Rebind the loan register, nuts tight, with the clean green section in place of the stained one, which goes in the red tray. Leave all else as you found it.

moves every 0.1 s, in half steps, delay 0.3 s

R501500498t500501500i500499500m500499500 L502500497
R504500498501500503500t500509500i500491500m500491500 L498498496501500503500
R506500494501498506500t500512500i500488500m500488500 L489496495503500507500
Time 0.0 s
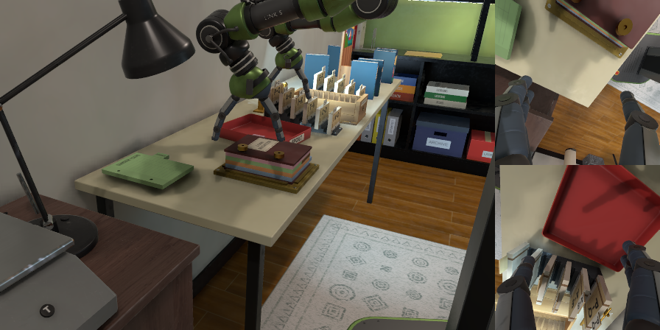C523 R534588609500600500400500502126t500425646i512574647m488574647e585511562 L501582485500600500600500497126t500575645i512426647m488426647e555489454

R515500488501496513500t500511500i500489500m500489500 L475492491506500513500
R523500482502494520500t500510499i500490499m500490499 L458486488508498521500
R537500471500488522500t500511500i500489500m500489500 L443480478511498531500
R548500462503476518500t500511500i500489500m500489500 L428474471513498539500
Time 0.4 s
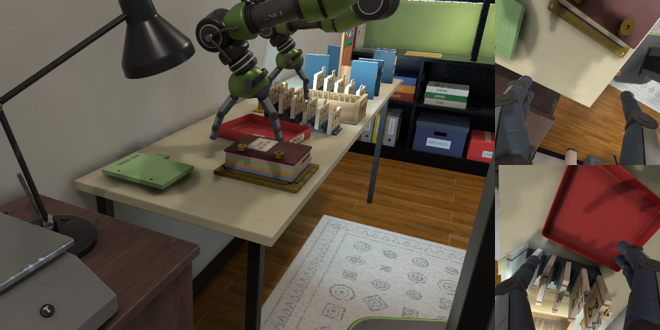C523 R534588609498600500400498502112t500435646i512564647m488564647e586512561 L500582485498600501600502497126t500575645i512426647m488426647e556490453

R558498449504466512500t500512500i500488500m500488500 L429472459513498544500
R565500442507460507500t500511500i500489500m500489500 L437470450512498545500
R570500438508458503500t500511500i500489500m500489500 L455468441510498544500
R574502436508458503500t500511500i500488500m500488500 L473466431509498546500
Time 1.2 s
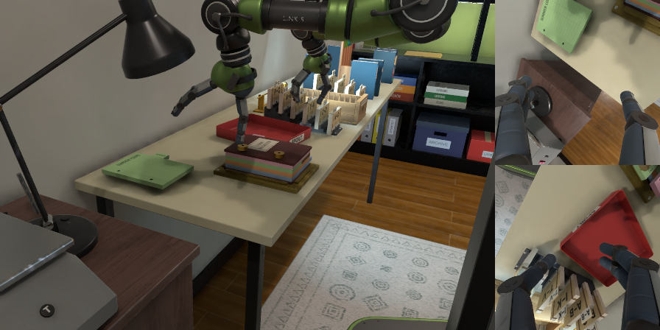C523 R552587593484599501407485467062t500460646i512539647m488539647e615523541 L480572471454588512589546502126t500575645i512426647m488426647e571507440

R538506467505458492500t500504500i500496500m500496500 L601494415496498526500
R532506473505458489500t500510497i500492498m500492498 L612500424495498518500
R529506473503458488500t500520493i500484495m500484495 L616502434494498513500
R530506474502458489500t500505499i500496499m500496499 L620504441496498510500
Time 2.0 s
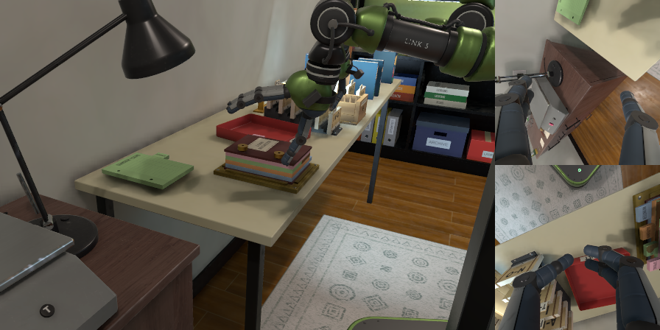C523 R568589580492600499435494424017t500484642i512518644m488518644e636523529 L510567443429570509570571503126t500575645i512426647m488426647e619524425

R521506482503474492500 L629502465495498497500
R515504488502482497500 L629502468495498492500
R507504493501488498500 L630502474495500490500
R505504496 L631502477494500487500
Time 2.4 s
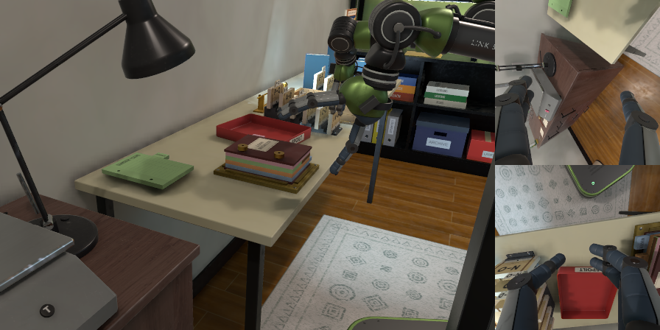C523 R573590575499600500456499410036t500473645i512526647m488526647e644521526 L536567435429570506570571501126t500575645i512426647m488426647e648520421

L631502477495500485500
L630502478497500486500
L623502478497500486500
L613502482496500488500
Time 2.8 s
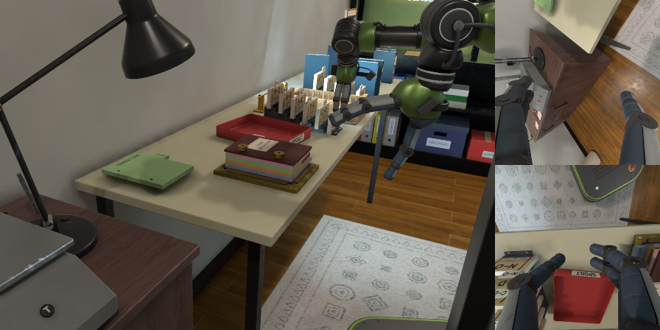C523 R574590574500600500460500408037t500473645i512526647m488526647e646521526 L556567431433574504574567499126t500575645i512426647m488426647e663514420

L588502485496500491500
L563502490
L535502494499500497500
L515502498
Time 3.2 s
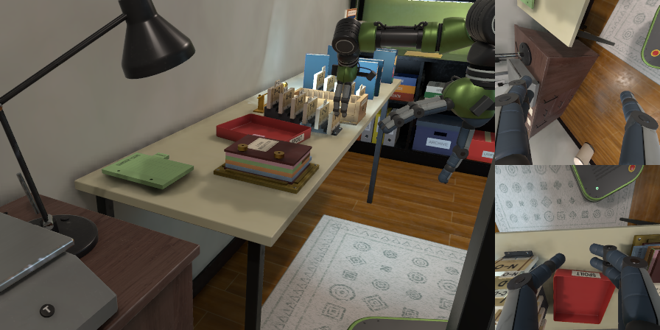C523 R574590574500600500460500408037t500473645i512526647m488526647e646521526 L577568427439579502579561498126t500575645i512426647m488426647e680503420

hold
hold
hold
hold
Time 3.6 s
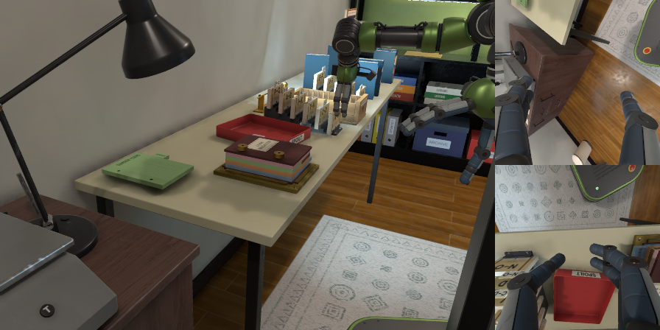C523 R574590574500600500460500408037t500473645i512526647m488526647e646521526 L584567426441580502580559498126t500575645i512426647m488426647e687497420

L500504500
R500504500
hold
L500504500
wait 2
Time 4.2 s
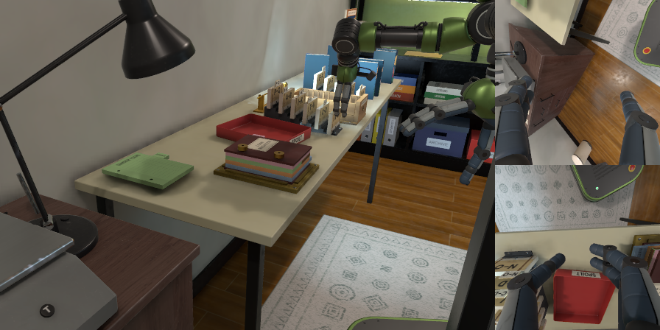C523 R574590574500600500460500408037t500473645i512526647m488526647e646521526 L584568426441580502580559498126t500575645i512426647m488426647e687497420

hold
B502502500
B507509499
B513518498
B520527497
B527534496
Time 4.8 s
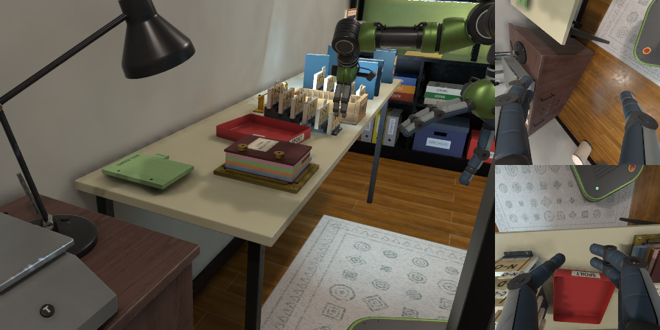C523 R574590574500600500460500408037t500473645i512526647m488526647e646521526 L583568426441580502580559498126t500575645i512426647m488426647e687497420

L492506490501498498500 B532541496
B536547495
B539551495
B541553494
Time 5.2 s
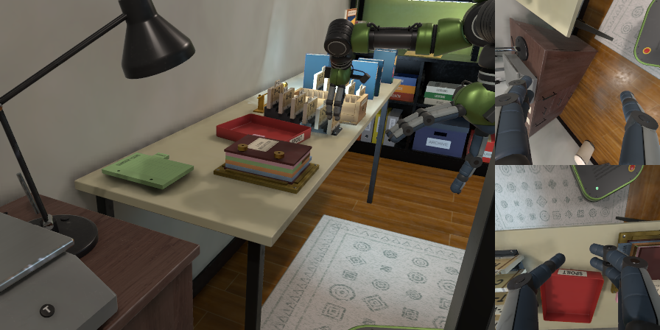C523 R566590563500600500459500409037t500473645i512526647m488526647e638521516 L573568415440580502580560497126t500575645i512426647m488426647e678497410

B541553494
B541553494
B539551495
B537548495
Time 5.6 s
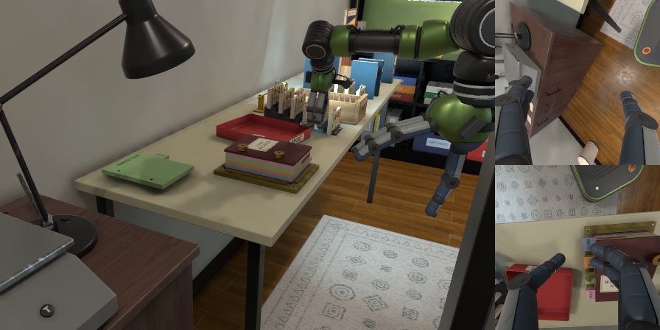C523 R547590539500600500458500409037t500473645i512526647m488526647e617521489 L552568391441581503581559496126t500575645i512426647m488426647e655497382

B533543496
B528536496
B522528497
L509498523 B515520498
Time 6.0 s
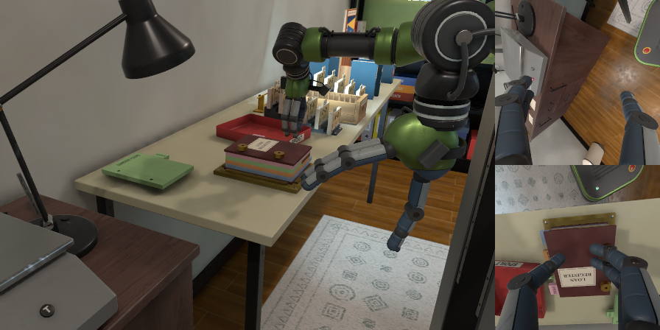C523 R531590521501600501457501410037t500473645i512526647m488526647e605521473 L534569372442581504581558496126t500575645i512426647m488426647e642496363

L498500525500502500500 B508511500
L490502534
hold
L496500536498500499500
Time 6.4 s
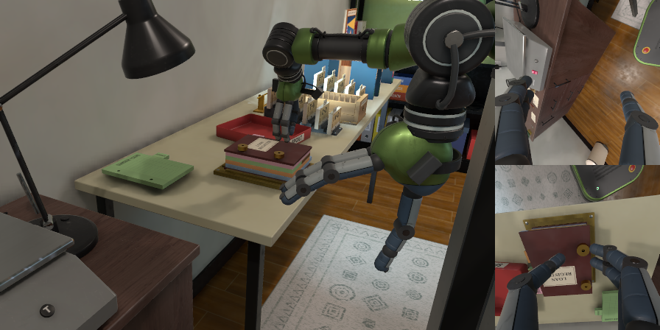C523 R525589510499600501456501410037t500473645i512526647m488526647e592521460 L527568361441580505580559495126t500575645i512426647m488426647e628497342

L503500528
hold
hold
hold
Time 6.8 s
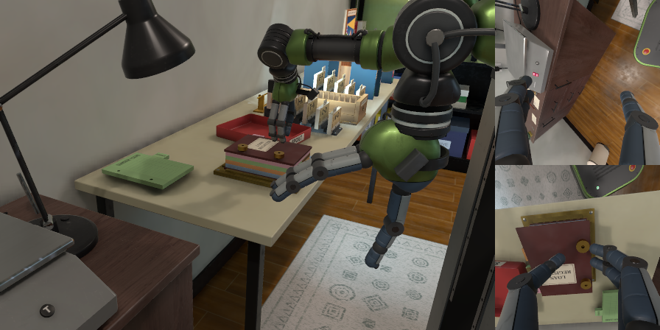C523 R524591513500600500456500410037t500473645i512526647m488526647e591521460 L525568364441581505581559494126t500575645i512426647m488426647e626498341

hold
hold
hold
hold
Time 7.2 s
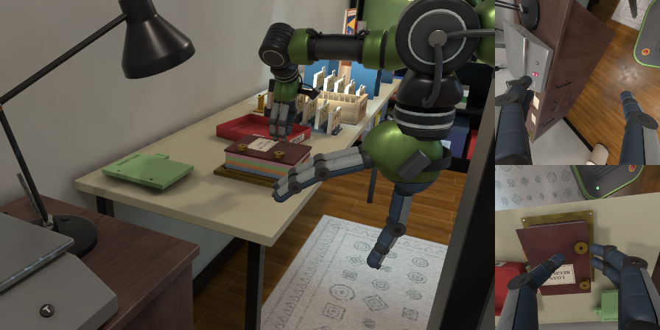C523 R524590511500600501456501410037t500473645i512526647m488526647e591521460 L526568363441581506581559494126t500575645i512426647m488426647e625498340

hold
R501512503t500502500i500499500m500499500
R499524502t500506499i500496499m500496499
R495542504t500502499i500498499m500498499
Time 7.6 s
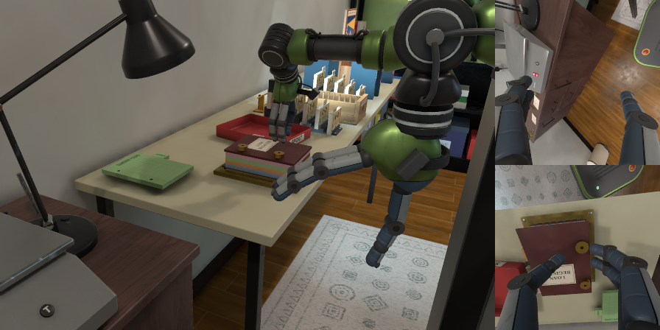C523 R524590512500600500456500410037t500473645i512526647m488526647e591521460 L526568364441581505581559494126t500575645i512426647m488426647e625498339

R491554504t500499500i500499500m500499500
R491554504
R492544502t500498501
hold
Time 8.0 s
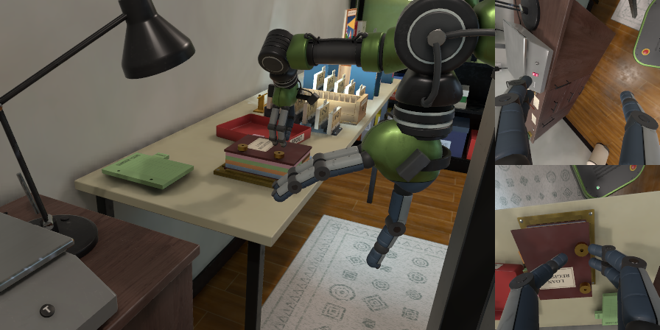C523 R524594512500600501456500410031t500476645i512524646m488524646e590521461 L526568364441581506581559494126t500575645i512426647m488426647e625498340

hold
R501506503
hold
hold
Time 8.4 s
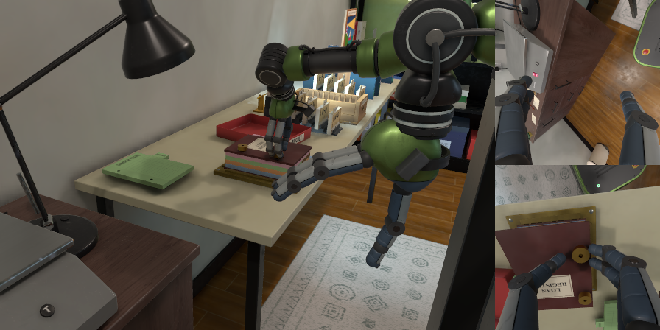C523 R522601512500600500456500410034t500474646i512525646m488525646e588522462 L526568364441581506581559494126t500575645i512426647m488426647e625498340

hold
hold
hold
R500504504
R498504506
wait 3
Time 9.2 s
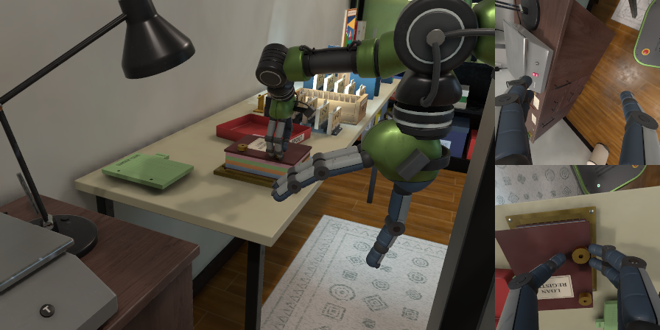C523 R523601512500600500456500410034t500474646i512525646m488525646e588522462 L526568364441581506581559494126t500575645i512426647m488426647e625498340

hold
R501506503
R499508502
R499510502
R499510502
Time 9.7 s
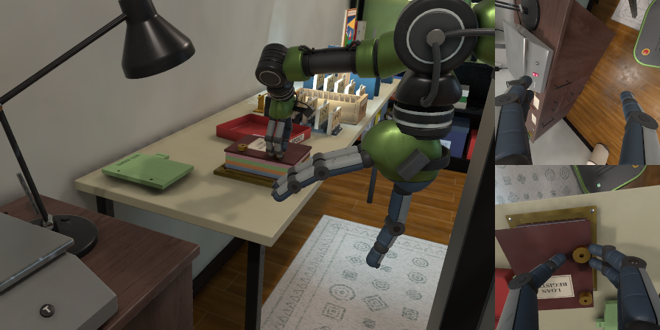C523 R522601512500600500456500410034t500474646i512525646m488525646e588522462 L526568364441581506581559494126t500575645i512426647m488426647e625498340

hold
R501508503
R501510503
R501510503
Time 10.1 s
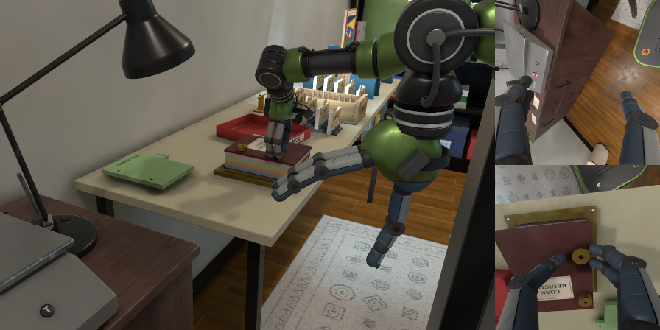C523 R522602512500600500456500410034t500474646i512525646m488525646e588522462 L526568364441581506581559494126t500575645i512426647m488426647e625498340

R501510503
R501510503
R502502504
R501502503
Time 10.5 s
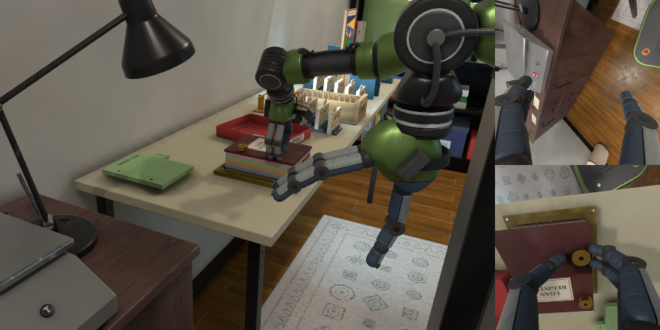C523 R523603512500600501456501410034t500474645i512525646m488525646e587522463 L526568364441581506581559494126t500575645i512426647m488426647e625498340

hold
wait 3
R497502501t500501500
R496502500498498499500t500505500i500496500m500496500
Ri500495500m500495500
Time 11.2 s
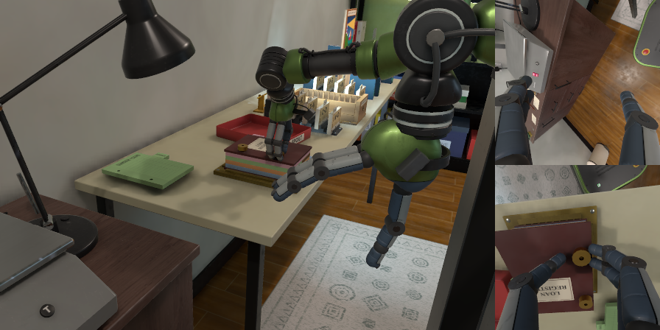C523 R523602512500600500456500410034t500474646i512525646m488525646e588522462 L526568364441581506581559494126t500575645i512426647m488426647e625498340

Rt500505500
Rt500505500i500495500m500495500
Rt500505500i500495500m500495500
Rt500505498i500496499m500496499
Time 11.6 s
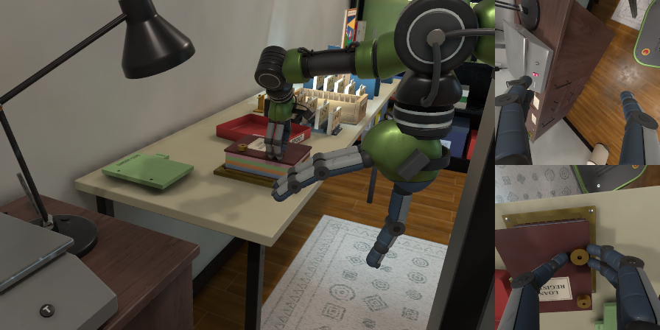C523 R522602512500600500457500410026t500478646i512521647m488521646e587522463 L526568364441581506581559494126t500575645i512426647m488426647e625498340

R501504503t500512494i500490496m500491496
Rt500518491i500486494m500487494
Rt500516493m500488495
Rm500488496
R501502503500494500500t500515494i500486495
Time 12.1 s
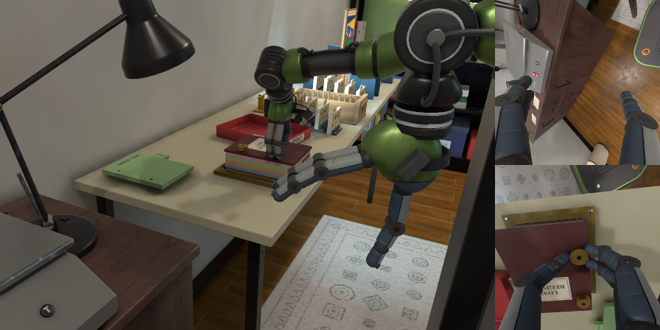C523 R522602512500600500457500410018t500483644i512519646m488517646e587522463 L526568364441581506581559494126t500575645i512426647m488426647e625498340

R501502503500462500500m500488496
R501502503499426502500
R499502502499398502500t500517493i500484494m500487495
R498502503500388500500t500514495i500487496m500490497
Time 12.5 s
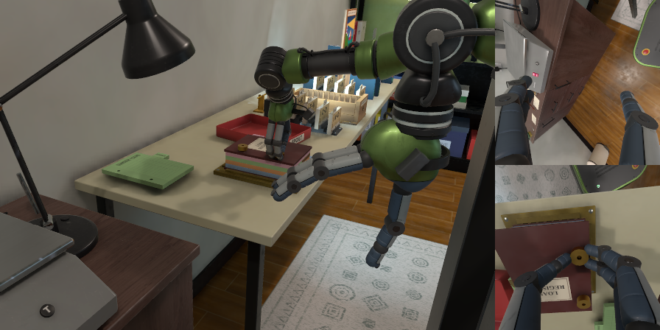C523 R522603512500600500457500410017t500483644i512518646m488517646e587522463 L526568364441581506581559494126t500575645i512426647m488426647e625498340

R498502503500388500500t500505498i500496499m500497499
R500502504500396500500t500499500i500501500m500501500
R501502506499450502500t500498500i500502500m500502500
R501504506501520503500t500497500i500503500m500503500
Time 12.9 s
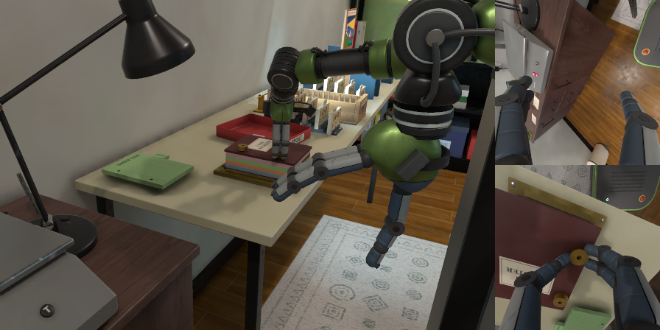C523 R522602511501600499516499401017t500483644i512519646m488516646e595520457 L526568364441581506581559494126t500575645i512426647m488426647e625498340

R501504506500576500500t500497500i500503500m500503500
R501504506500608500500t500497500
R501502506501624498500
R501502506503634499500t500498500m500502500
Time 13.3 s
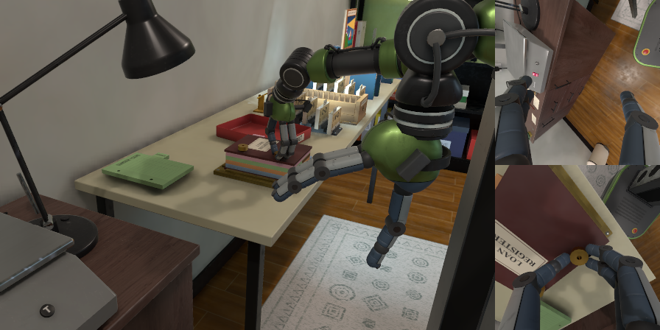C523 R522602511500600499541499409022t500481644i512521646m488519646e596519454 L526568364441581506581559494126t500575645i512426647m488426647e625498340

R501502503501636498500t500502501i500495500m500496500
R499502502501638498500
R499502502498636499500
R500502500498636499500t500504500i500496500m500497500
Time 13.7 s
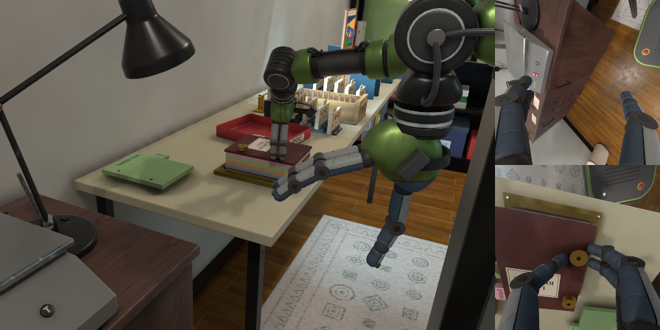C523 R522602511500600499473499404028t500478644i512523646m488521646e590521461 L526568364441581506581559494126t500575645i512426647m488426647e625498340

R499502502497616498500t500503499i500498499m500499500
R498504503497536498500t500511496i500491497m500493498
R497504505498450499500t500519491i500484494m500485494
R497504505497388501500t500522489i500481492m500483492
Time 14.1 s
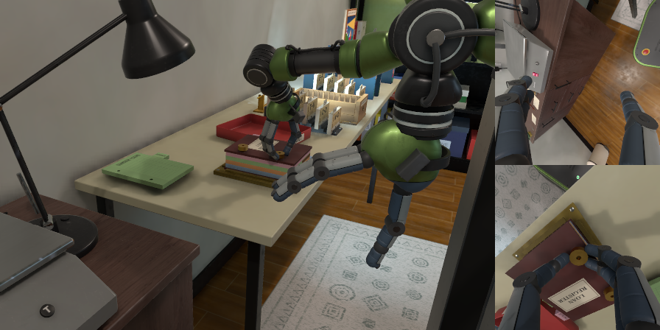C523 R523602511499600501407499464020t500481645i512519647m488518646e577524468 L526568364441581506581559494126t500575645i512426647m488426647e625498340

R498502503499368502500t500517493i500485495m500488496
R498502503500364500500t500514494i500487495m500489496
R498502503500364500500t500516494i500485495m500488496
R498502503500364500500t500518492i500483493m500485494
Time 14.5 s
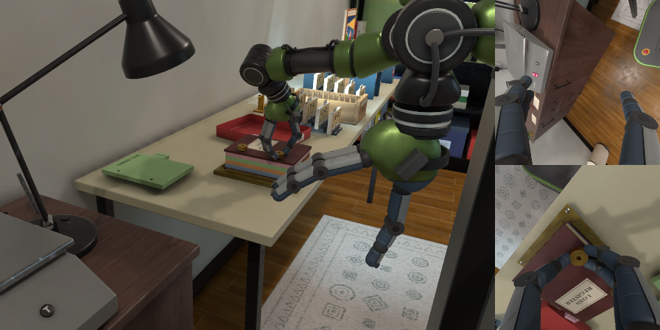C523 R522603511500600500414500449016t500483644i512517646m488515645e579523467 L526568364441581506581559494126t500575645i512426647m488426647e625498340

R498502503499366502500t500514494i500487495m500489496
R499502502501376503500t500504499i500496499m500497499
R499502502499388502500t500499500i500501500m500501500
R501502503501426503500t500498500i500502500m500502500
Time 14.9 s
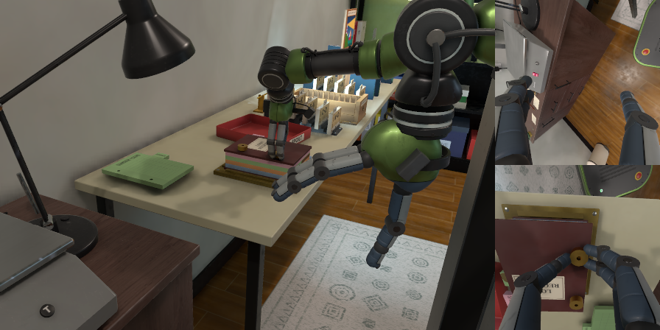C523 R522602512501600499479499402016t500484644i512517646m488515646e590521461 L526568364441581506581559494126t500575645i512426647m488426647e625498340

R500504504499494502500t500497500i500504500m500504500
R502504504499554502500t500496500i500504500m500504500
R501504506500598500500m500504500
R501504506502620501500m500502500
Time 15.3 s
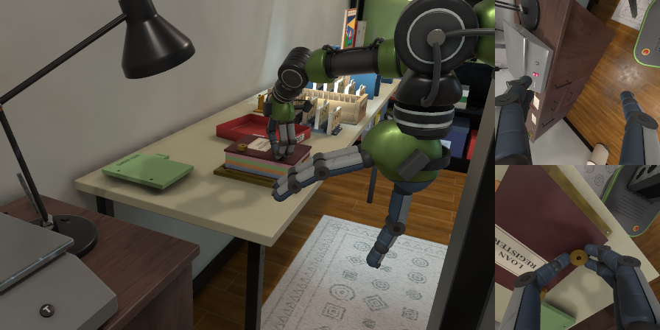C523 R522602511501600500546499411020t500481644i512519646m488517646e596519454 L526568364441581506581559494126t500575645i512426647m488426647e625498340

R501502506503632499500
R501502503501636498500t500499501i500498500m500500501
R501502503499638497500t500502501i500495500m500497501
R500504500498638499500t500503501
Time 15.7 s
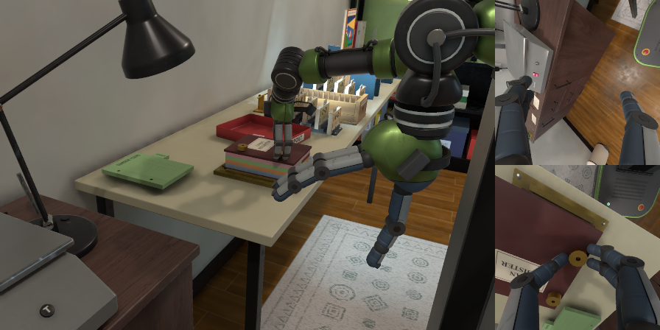C523 R522602511500600499501499400027t500478644i512523647m488521646e593521459 L526568364441581506581559494126t500575645i512426647m488426647e625498340

R500504500498638499500t500504500i500495500m500495500
R500504500498634499500i500499500m500499500
R501502503497570498500t500507498i500494499m500493498
R500502504497480498500t500516493i500487495m500487495
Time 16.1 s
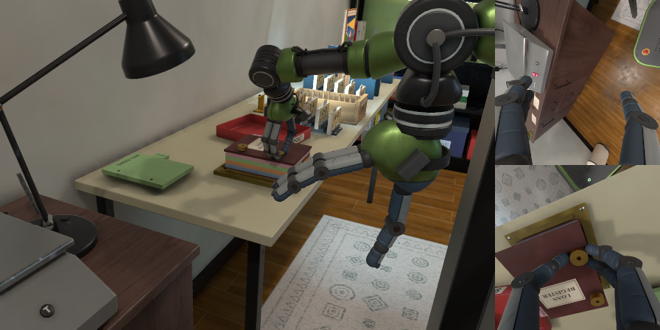C523 R522602511499600500420499440023t500479645i512519647m488519647e580523466 L526568364441581506581559494126t500575645i512426647m488426647e625498340

R498504503498406499500t500523489i500481492m500481492
R498502503500374500500t500518492i500484494m500485494
R498502503500366500500t500513495i500488496m500489496
R498502503500364500500t500515494i500486495m500487496
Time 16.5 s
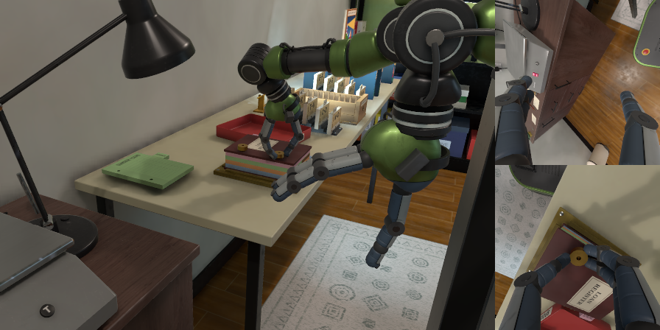C523 R522602511500600500404500472018t500482645i512517647m488516646e576524468 L526568364441581506581559494126t500575645i512426647m488426647e625498340

R498502503499362502500t500517493i500484494m500485495
R498502503499364502500i500485494m500486495
R498502503499372502500t500508497i500493498m500494498
R499504502499384502500t500499500i500501500m500501500
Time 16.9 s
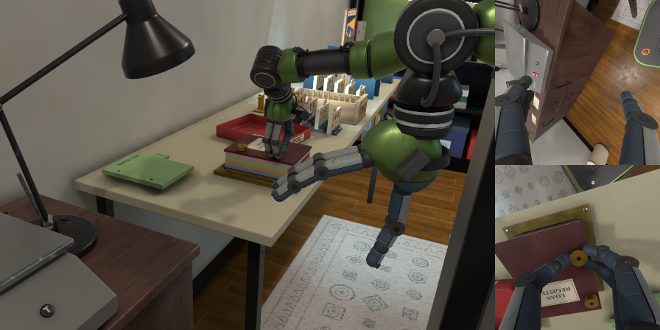C523 R522602512500600500461500408016t500483644i512516646m488516646e589522462 L526568364441581506581559494126t500575645i512426647m488426647e625498340

R500504504499404502500t500498500i500502500m500502500
R500504504501466503500t500497500i500503500m500503500
R501504506502532501500t500497500i500504500m500504500
R502504504500584500500t500495501i500506500m500507500
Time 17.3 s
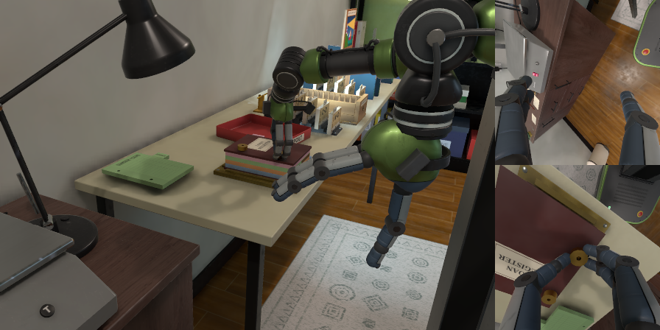C523 R522602511501600499528499404017t500482644i512517646m488516646e595520456 L526568364441581506581559494126t500575645i512426647m488426647e625498340

R501502506500612500500t500495501
R501502506501628498500
R501502506501636498500i500501500
R501502503501638498500t500504500i500495500m500495500
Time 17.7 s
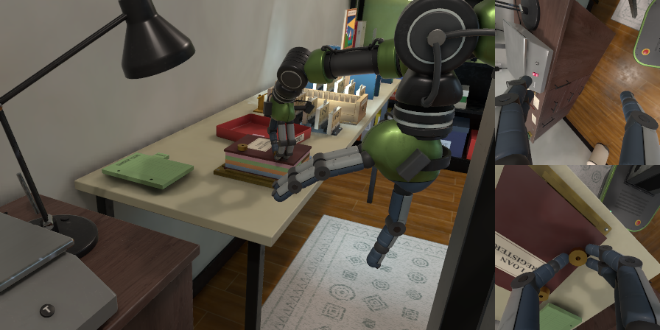C523 R522602511500600499526499404025t500478645i512521647m488520646e595520456 L526568364441581506581559494126t500575645i512426647m488426647e625498340

R502502501499636497500i500495500m500495500
R500504500499636497500t500505500i500495500
R500504500498636496500t500505500i500495500m500495500
R500504500498620496500t500502500i500499500m500499500
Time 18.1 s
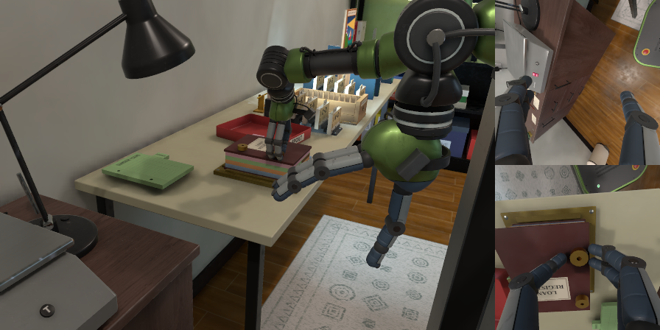C523 R522602512499600500450499414031t500476645i512524647m488524646e587522463 L526568364441581506581559494126t500575645i512426647m488426647e625498340

R502502501497578498500t500509497i500493498m500493498
Rt500518492i500486495m500486495
Rt500522489i500482492m500482492
Rt500514494i500487495m500488495
